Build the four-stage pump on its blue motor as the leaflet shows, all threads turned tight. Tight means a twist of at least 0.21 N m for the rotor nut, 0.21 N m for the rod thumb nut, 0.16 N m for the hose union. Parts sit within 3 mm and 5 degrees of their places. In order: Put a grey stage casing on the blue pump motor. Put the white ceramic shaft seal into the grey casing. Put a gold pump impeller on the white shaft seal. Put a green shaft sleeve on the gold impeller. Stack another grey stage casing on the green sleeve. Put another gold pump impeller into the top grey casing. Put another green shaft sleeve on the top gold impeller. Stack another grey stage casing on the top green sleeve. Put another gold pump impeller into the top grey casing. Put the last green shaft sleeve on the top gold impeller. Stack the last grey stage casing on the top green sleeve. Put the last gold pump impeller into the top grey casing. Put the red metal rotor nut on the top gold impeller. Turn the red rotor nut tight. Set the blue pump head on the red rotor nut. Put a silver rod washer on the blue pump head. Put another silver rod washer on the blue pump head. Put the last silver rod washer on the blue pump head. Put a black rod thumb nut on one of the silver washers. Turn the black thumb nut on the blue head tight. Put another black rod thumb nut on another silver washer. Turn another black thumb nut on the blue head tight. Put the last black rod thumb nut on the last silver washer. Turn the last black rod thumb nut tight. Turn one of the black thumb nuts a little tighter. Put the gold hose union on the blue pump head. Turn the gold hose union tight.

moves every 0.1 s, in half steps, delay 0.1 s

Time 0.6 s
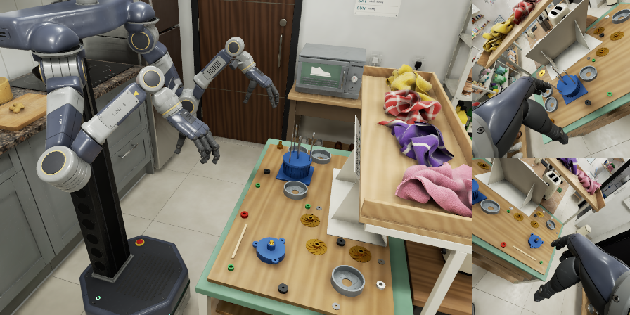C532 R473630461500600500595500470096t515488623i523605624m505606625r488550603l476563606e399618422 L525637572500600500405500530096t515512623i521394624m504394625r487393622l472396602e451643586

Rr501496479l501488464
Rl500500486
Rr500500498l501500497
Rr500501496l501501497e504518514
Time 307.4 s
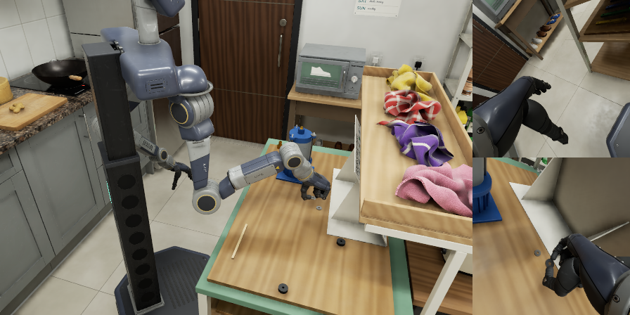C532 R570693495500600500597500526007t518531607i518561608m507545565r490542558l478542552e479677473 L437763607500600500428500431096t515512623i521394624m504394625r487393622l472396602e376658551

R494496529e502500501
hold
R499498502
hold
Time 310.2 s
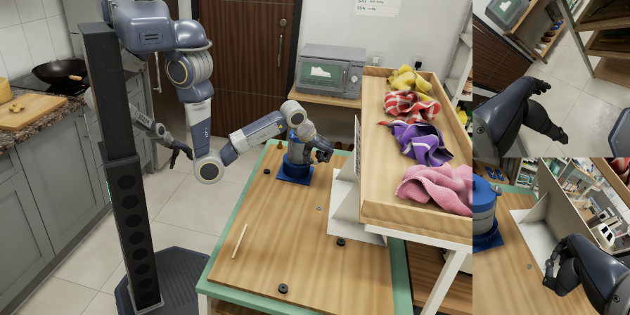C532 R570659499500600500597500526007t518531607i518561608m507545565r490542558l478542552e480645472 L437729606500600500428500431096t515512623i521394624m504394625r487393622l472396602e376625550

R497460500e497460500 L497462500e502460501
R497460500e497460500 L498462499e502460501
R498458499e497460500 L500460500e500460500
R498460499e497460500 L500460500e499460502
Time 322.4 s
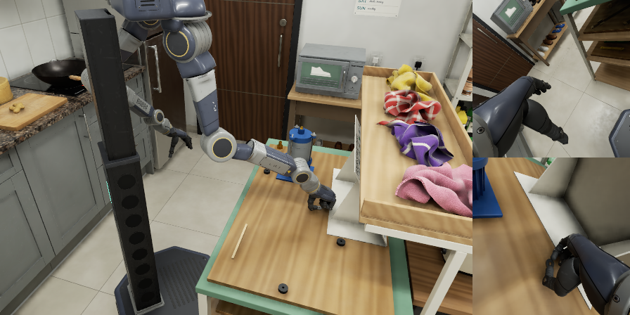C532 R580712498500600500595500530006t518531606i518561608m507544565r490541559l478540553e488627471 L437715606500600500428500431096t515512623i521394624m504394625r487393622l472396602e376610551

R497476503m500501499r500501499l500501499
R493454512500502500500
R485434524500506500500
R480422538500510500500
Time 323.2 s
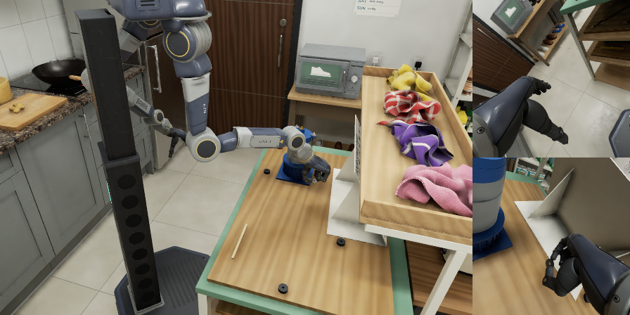C532 R574686511500600500598500520007t518531607i518561608m507545564r490542558l478541552e476630476 L437715606500600500428500431096t515512623i521394624m504394625r487393622l472396602e376610551

R473418553500512500500
R473418553500512500500
R476416552500512500500
R474416554500512503500
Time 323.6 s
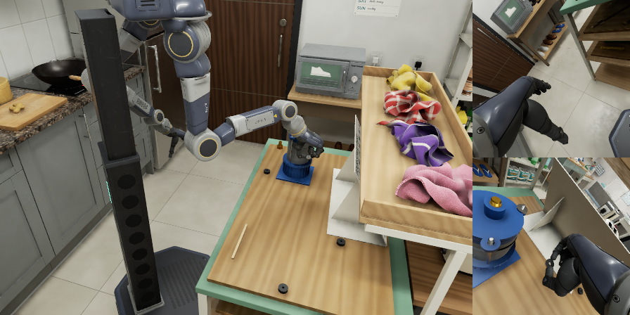C532 R568666524501600500600499509007t518531607i518561608m507545564r490542558l478541552e478630478 L437715606500600500428500431096t515512623i521394624m504394625r487393622l472396602e376610551

R473420555500512503500e555490499
R469432560500512500500
R464448566500512500500
R464472566499510502500
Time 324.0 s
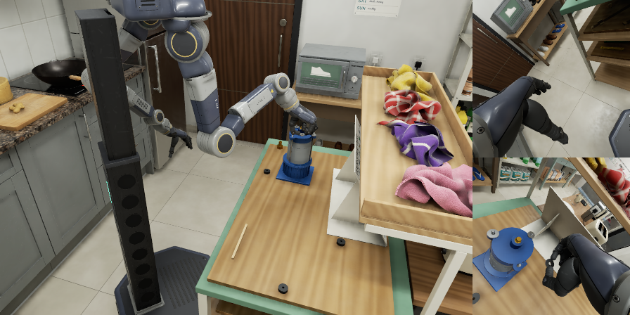C532 R561651537500600500600500500007t518531607i518561608m507545564r490542558l478541552e489628479 L437715606500600500428500431096t515512623i521394624m504394625r487393622l472396602e376610551

R470494556499508502500
R481510536502506501500
R490516515
R496510502
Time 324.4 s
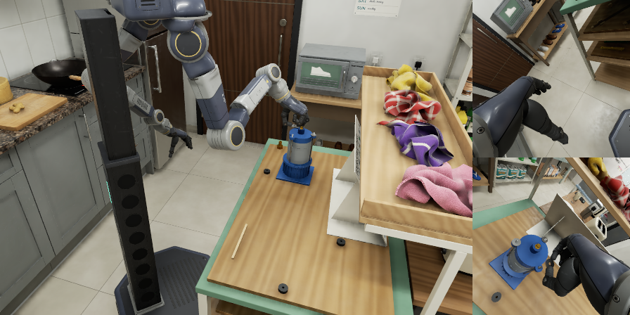C532 R557652546500600500600500495007t518531607i518561608m507545564r490542558l478541552e493626483 L437715607500600500428500431096t515512623i521394624m504394625r487393622l472396602e376610551

hold
hold
hold
R498508499
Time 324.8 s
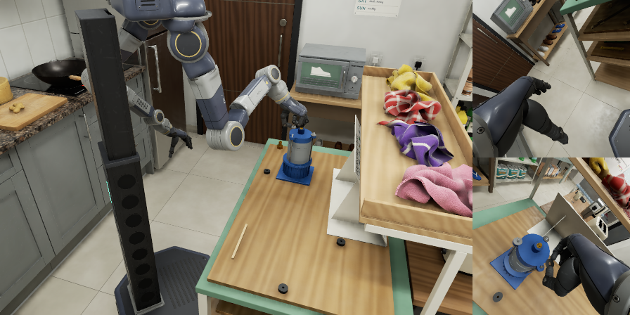C532 R557652546499600500600501495007t518531607i518561608m507545564r490542558l478541552e493627483 L437715606500600500428500431096t515512623i521394624m504394625r487393622l472396602e376610551

R498518499
R498524499
R497524497
R497520497
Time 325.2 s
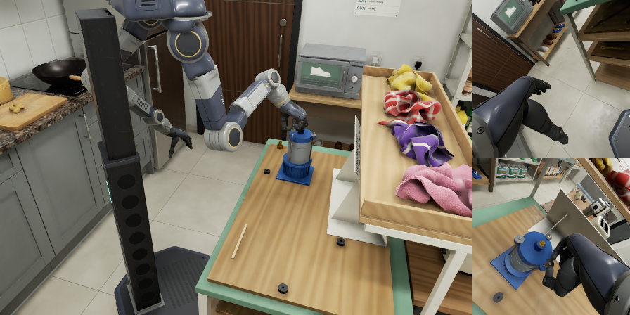C532 R557657546499600500600501495007t518531607i518561608m507545564r490542558l478541552e491627482 L437715607500600500428500431096t515512623i521394624m504394625r487393622l472396602e376610551

R498516499
R498514499
R498514499
R498512499
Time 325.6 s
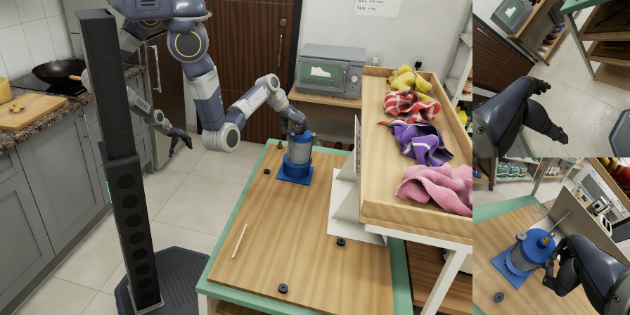C532 R557661546499600500600501495007t518531606i518561608m507545564r490542558l478541552e489628482 L437715607500600500428500431096t515512623i521394624m504394625r487393622l472396602e376610551

R498510499t499501499
Ri500499500
Rt500499500i500501500
Rt501497500i500502500
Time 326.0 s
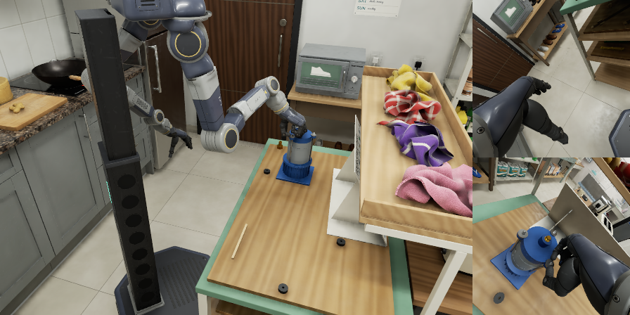C532 R557662546500600500600501495007t518531606i518561608m507545564r490542558l478541552e489628482 L437715607500600500428500431096t515512623i521394624m504394625r487393622l472396602e376610551

Rt500496501i499504500
Rt499493501i499508500m500499504r500500502l500499502
Rt499495500m500500506l501497503
Rm500500506r500499506l501498504
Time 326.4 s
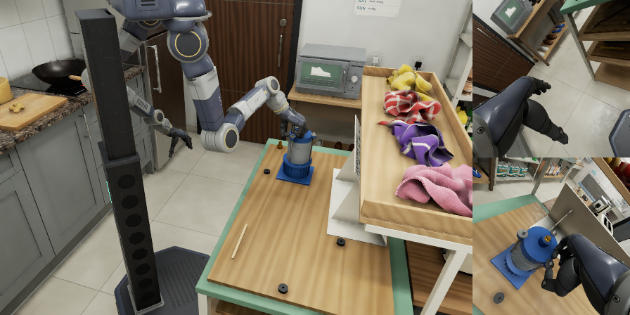C532 R557662546499600500600501495017t517525607i517569608m507544568r490541559l478540554e489628482 L437715607500600500428500431096t515512623i521394624m504394625r487393622l472396602e376610551

Rm500500505
Rm500499504r500499505l500500502
Rr500500502l500500502
Rr500500502
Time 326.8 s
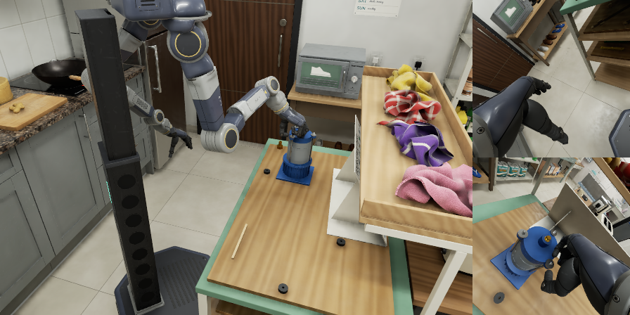C532 R557662546499600500600501495018t517524607i517570608m507543574r490540565l479539557e489628482 L437715607500600500428500431096t515512623i521394624m504394625r487393622l472396602e376610551

Rl500500502
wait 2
R498492499
R498482499
R498468499
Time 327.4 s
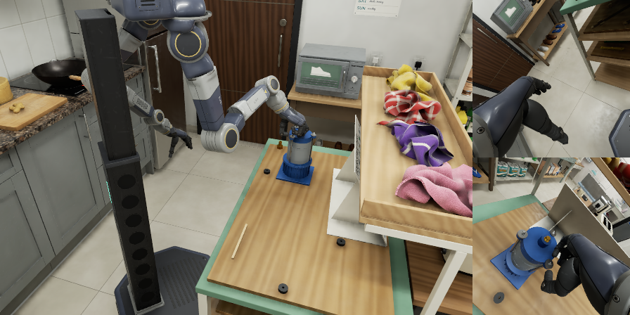C532 R557661546499600500600501495018t517524607i517570608m507543574r490540566l478539559e489628482 L437715607500600500428500431096t515512623i521394624m504394625r487393622l472396602e376610551

R498460499
R498466499
R498478499e517496498
R498488499e513496497
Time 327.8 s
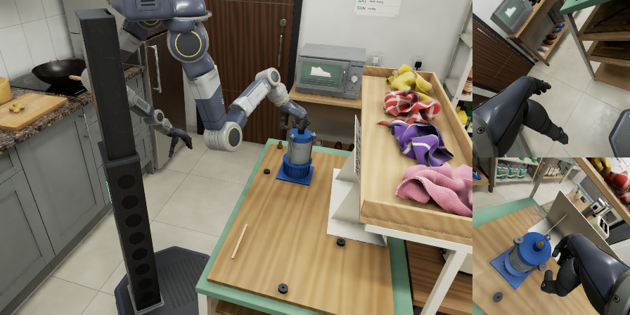C532 R557654546499600500600501495018t517524607i517570608m507543574r490540566l478539559e492627482 L437715607500600500428500431096t515512623i521394624m504394625r487393622l472396602e376611551

hold
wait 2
Rt500499501i500501502m499500501
R498500499t501494508i500508510m499501512
Rt502482516i501522516m498510532
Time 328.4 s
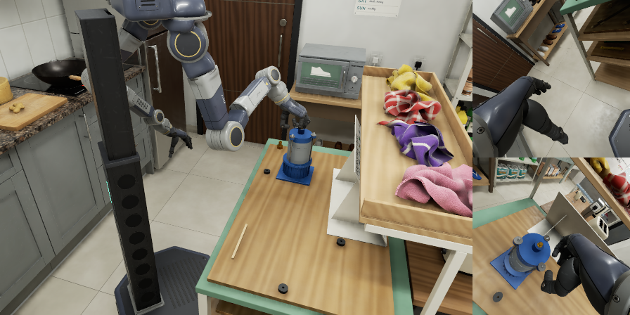C532 R557653546499600500600501495021t517522609i517573612m506543577r490540566l478539559e493627482 L437715607500600500428500431096t515512623i521394624m504394625r487393622l472396602e376610551

Rt499471515i504528513m499538546
Rt500472508i506525505m501559537
Rt498482501i506513500m502545518
Rt498492499i503506499m502529503
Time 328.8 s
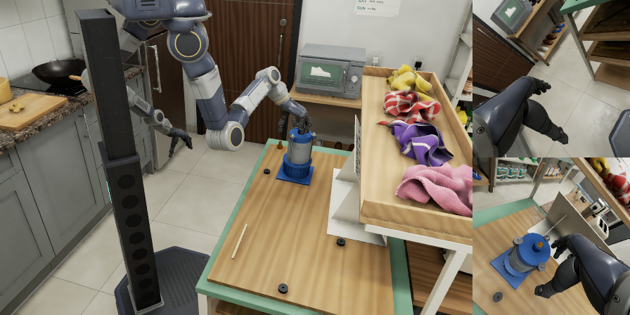C532 R557653546499600500600501495094t518491624i522604624m506595626r490540566l478539559e493627482 L437715607500600500428500431096t515512623i521394624m504394625r487393622l472396602e376610551

hold
hold
Rm500502500
R498498499
R498486499
